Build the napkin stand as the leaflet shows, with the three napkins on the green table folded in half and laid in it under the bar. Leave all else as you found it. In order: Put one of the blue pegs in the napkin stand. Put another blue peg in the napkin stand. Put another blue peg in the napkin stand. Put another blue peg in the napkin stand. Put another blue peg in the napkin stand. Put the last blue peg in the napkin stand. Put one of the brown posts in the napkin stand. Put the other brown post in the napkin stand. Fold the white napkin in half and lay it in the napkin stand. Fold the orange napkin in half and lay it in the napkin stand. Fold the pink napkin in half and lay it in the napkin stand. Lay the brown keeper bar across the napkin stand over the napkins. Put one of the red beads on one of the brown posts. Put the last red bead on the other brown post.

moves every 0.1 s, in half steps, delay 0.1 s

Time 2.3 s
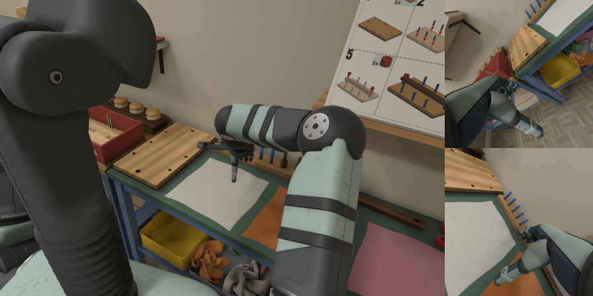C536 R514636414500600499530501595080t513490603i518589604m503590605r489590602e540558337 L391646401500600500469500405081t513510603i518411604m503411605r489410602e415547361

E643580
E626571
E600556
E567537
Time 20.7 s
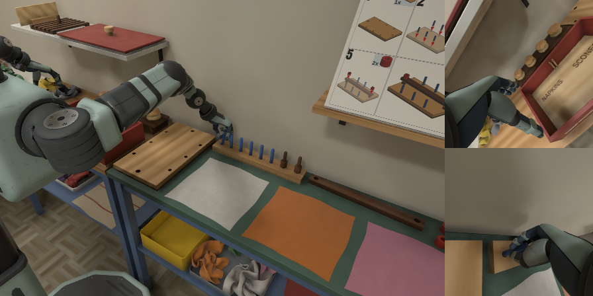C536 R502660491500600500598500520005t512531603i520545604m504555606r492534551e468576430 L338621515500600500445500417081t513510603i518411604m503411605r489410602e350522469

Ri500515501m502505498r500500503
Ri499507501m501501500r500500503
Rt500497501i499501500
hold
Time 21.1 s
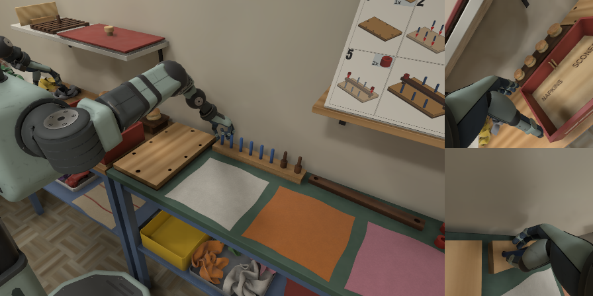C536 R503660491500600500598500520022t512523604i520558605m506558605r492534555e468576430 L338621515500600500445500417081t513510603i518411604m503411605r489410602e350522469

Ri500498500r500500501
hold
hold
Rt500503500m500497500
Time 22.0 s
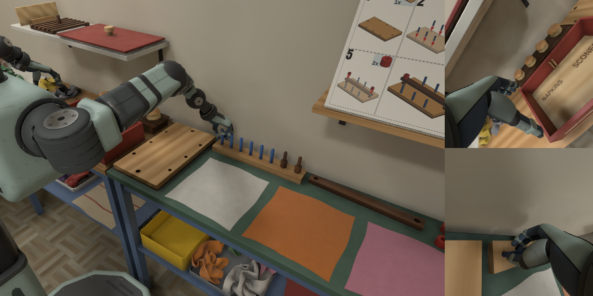C536 R503660491500600500598500520011t512527604i520552605m505551606r492534556e468576430 L338621515500600500445500417081t513510603i518411604m503411605r489410602e350522469

Rt500504500i500496500m500494500
Rt500499500i500496500m500499499
Rt500499500i500496500
Ri500495500
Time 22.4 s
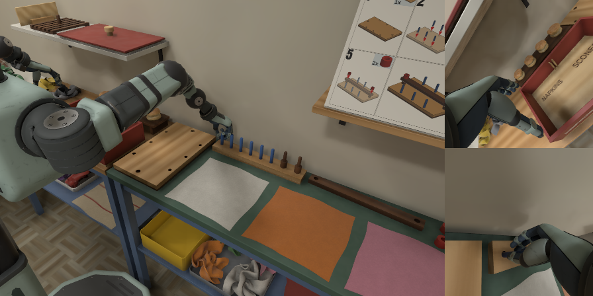C536 R503660491500600500598500520007t513528605i520547605m506548606r492534556e468576430 L338621515500600500445500417081t513510603i518411604m503411605r489410602e350522469

Ri500495500
Rt500505499i499500500m500498500
Rt500508498i499499499m499496499r500500498
hold
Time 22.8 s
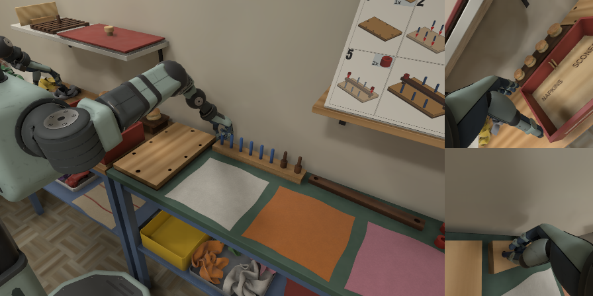C536 R503660491500600500598500520004t513529605i520544605m506549606r492534555e468576430 L338621515500600500445500417081t513510603i518411604m503411605r489410602e350522469

Rt500507498i500499499m499494498r500500497
hold
Rm500494497r500500498
Ri500499500r500500498
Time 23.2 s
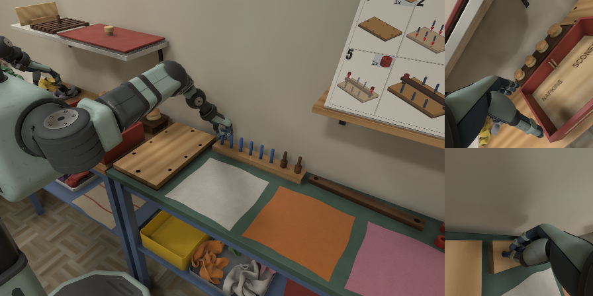C536 R503660491500600500598500520001t513531604i520543604m505548606r492534552e468576430 L338621515500600500445500417081t513510603i518411604m503411605r489410602e350522469

Rr500500498
Rt499504499m500497499r500500499
Rt500501500i500501500m500499500r500500501
Rt500499500m500501500
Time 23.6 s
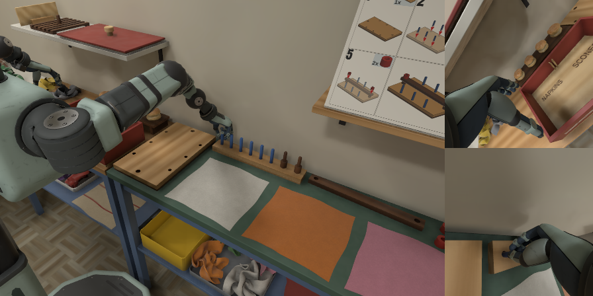C536 R503660491500600500598500520001t514531604i520542604m505548606r492534551e468576430 L338621515500600500445500417081t513510603i518411604m503411605r489410602e350522469

Ri500502500
Rt500499500i500502500m500501500
Rt500499500i500502500m500501500
Rt500495500i500505500m500504500
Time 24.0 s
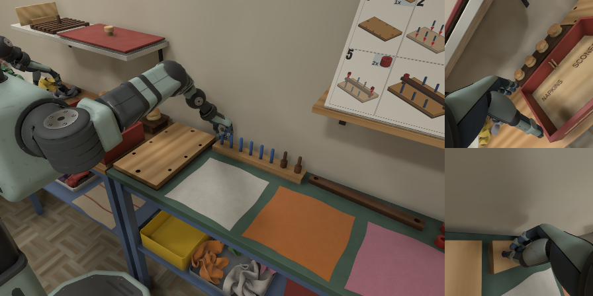C536 R503660491500600500598500520005t514529605i519544604m505550606r492534552e468576430 L338621515500600500445500417081t513510603i518411604m503411605r489410602e350522469

Rt499492500i501510501m500507500r500500502
Rt499489500i501514501m500510499r500500503
Rt499492500i500512501
Rr500500502
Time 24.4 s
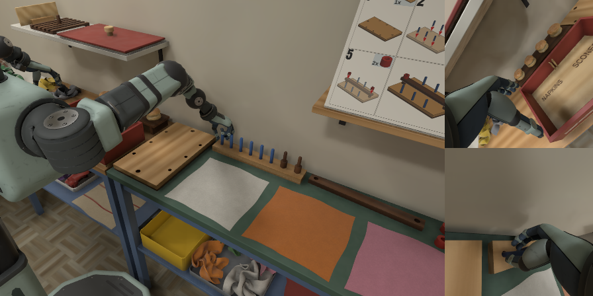C536 R503660491500600500598500520026t513520605i520557605m505559605r492534554e468576430 L338621515500600500445500417081t513510603i518411604m503411605r489410602e350522469

hold
hold
hold
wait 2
R500490497
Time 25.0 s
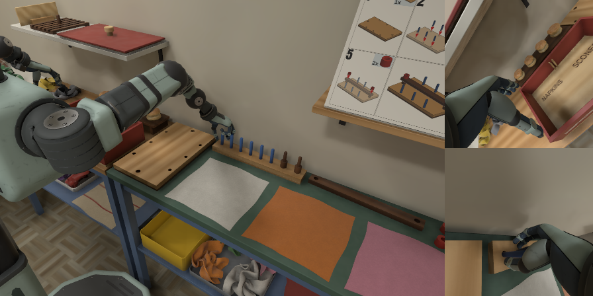C536 R503660491500600500598500520030t513518605i520560605m505561605r492534555e468576430 L338621515500600500445500417081t513510603i518411604m503411605r489410602e350522469

R500482497
R500472497
R500466494
R496466490
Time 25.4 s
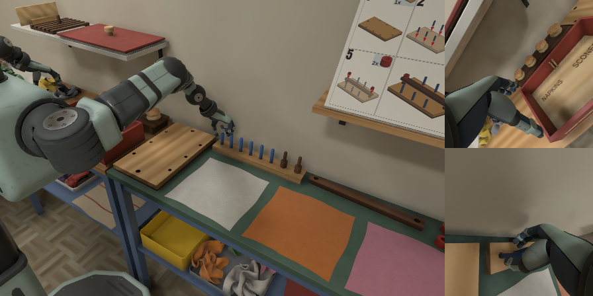C536 R503654491500600500598500520030t513518605i520560605m505561605r492534555e469572429 L338621515500600500445500417081t513510603i518411604m503411605r489410602e350522469

R494472489
R494480489
R496488487
R497494492
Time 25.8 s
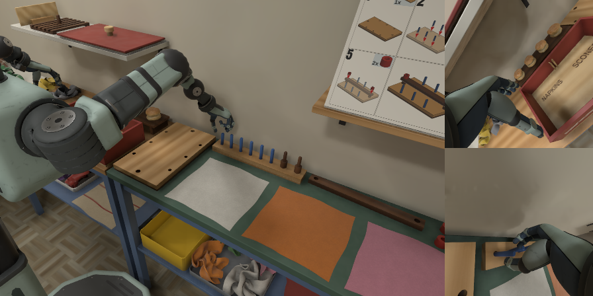C536 R501650489500600500598500520030t513518605i520560605m505561605r492534555e470567428 L338621515500600500445500417081t513510603i518411604m503411605r489410602e350522469

hold
hold
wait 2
Rt500497501i500505501m500497499
Rt500489502i498514502m499486490
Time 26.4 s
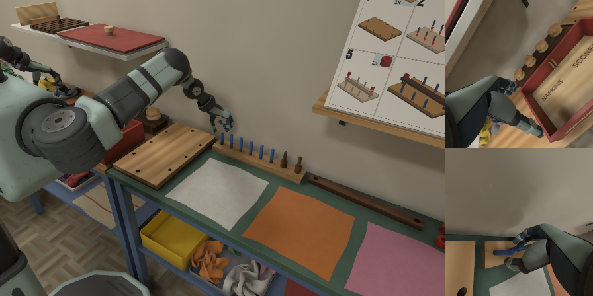C536 R501650489500600500598500520031t512517605i520561605m505560605r492534555e470567427 L338621515500600500445500417081t513510603i518411604m503411605r489410602e350522469

Rt500479500i496522500m499476473
Rt500476498i495523498m500481465
Ri495515497m501491470
Rt500490498m501498486
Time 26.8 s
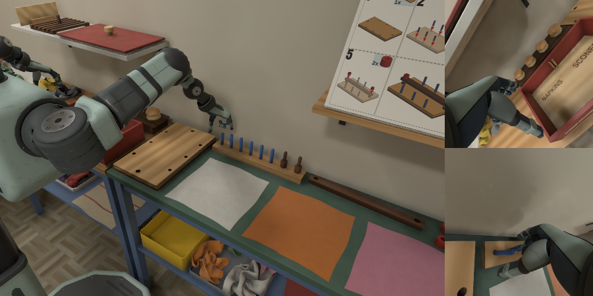C536 R501650489500600500598500520056t512493604i515587605m505537569r492534555e470567427 L338621515500600500445500417081t513510603i518411604m503411605r489410602e350522469

Rm501499495
Rm500500497
Rt500502501i499499501
R501498496501500501500t500506501i499495501
R501498493504500501500t500509501i499492501
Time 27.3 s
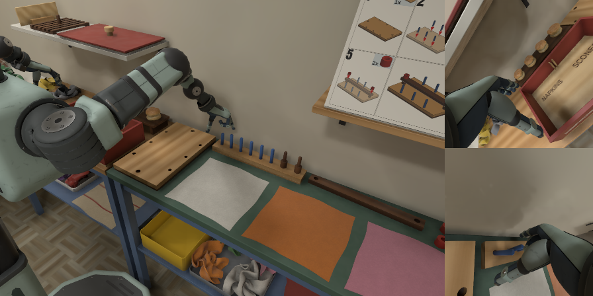C536 R501650489500600500598500520057t512491604i513587604m505537563r492534555e471567427 L338621515500600500445500417081t513510603i518411604m503411605r489410602e350522469

R503498491507500501500t500511501i500491501
R503498491507500501500t500509500i500490500
R504496493507500501500t500506500i500490500
R504496493509500503500t500503499i500489500
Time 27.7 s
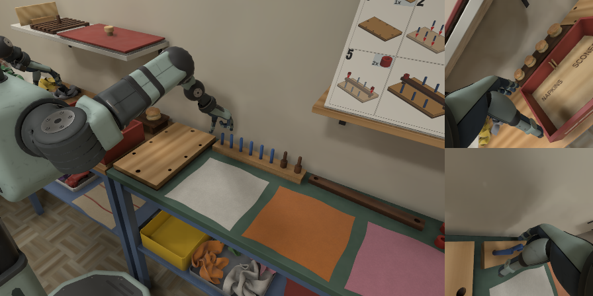C536 R502650488499600505598500520039t513504606i512574605m505537563r492534555e474565425 L338621515500600500445500417081t513510603i518411604m503411605r489410602e350522469

R503498491509500503500t500503498i500489500
R503498491507500501500t500506499i500489500
R504498493507500501500t500509500i500495500
R503498494507500501500t500510500i500496500
